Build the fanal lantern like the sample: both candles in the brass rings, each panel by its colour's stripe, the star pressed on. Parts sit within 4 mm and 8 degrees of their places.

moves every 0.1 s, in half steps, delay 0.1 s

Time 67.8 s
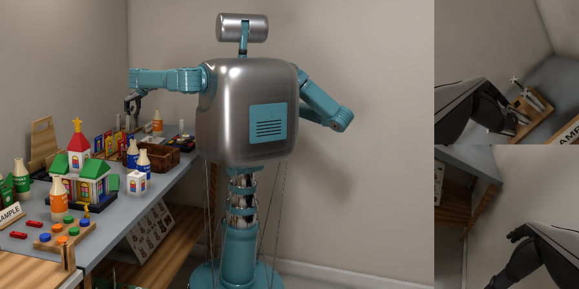C518 R581670779504600492452509587096t515488623i521606624m504606625e640619708 L396646796500600500596500472006t515469625i515438626m507457574e418585716

Lt500496498i501505498
Lt501491498i501508497m500500497
Lt501488497i501510496
L500498500i501509497m500500497
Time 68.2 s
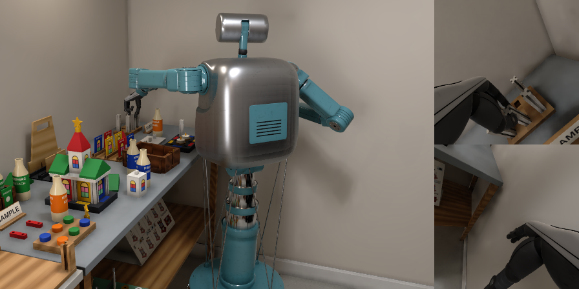C518 R581670779504600492452509587096t515488623i521606624m504606625e640619708 L396646796500600500596500472005t515468624i516440625m507456572e418585716

L500494500i502510497m500500497
L500488500m500500497
L500480500m500500497
L500474500
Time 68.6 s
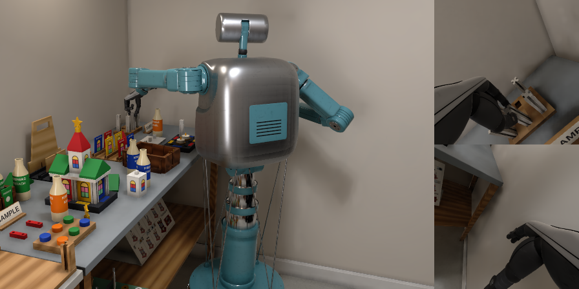C518 R581670779504600492452509587096t515488623i521606624m504606625e640619708 L396644796500600500596500472004t515468624i516440625m507456568e418584716

L500476500i501510497m500500497
L500480500
hold
L500496500m500500497
